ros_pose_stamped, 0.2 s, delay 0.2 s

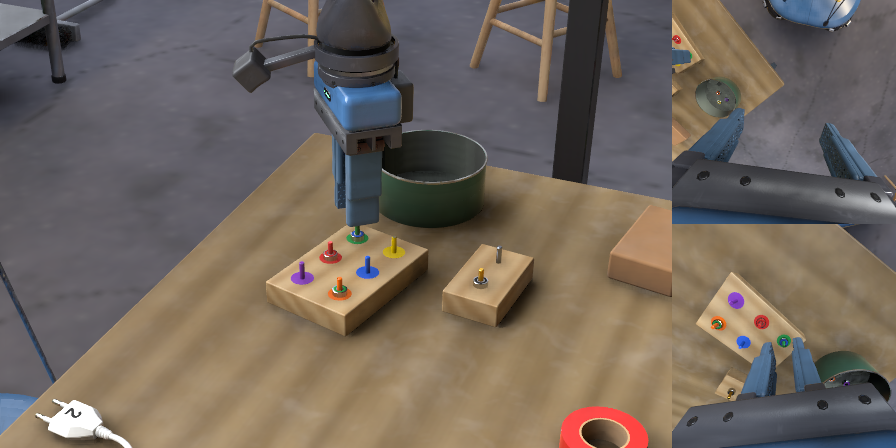R 492 -356 60, 0 0 -100, 0 100 0, 23. L 524 -95 266, 0 0 -100, 0 100 0, 94. Camera 231 -1177 554, 24 82 -51, 96 -29 -1
right_pose: {position: {x: 0.4922, y: -0.3562, z: 0.0598}, orientation: {x: 0.000, y: -1.000, z: 0.000, w: 0.000}}
right_gripper: {position: 0.0235}
left_pose: {position: {x: 0.5237, y: -0.0948, z: 0.2658}, orientation: {x: 0.000, y: -1.000, z: 0.000, w: 0.000}}
left_gripper: {position: 0.0940}

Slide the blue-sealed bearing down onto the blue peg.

right_pose: {position: {x: 0.4925, y: -0.3562, z: 0.0547}, orientation: {x: 0.000, y: -1.000, z: 0.000, w: -0.001}}
left_pose: {position: {x: 0.5235, y: -0.0949, z: 0.2659}, orientation: {x: 0.000, y: -1.000, z: 0.000, w: 0.000}}
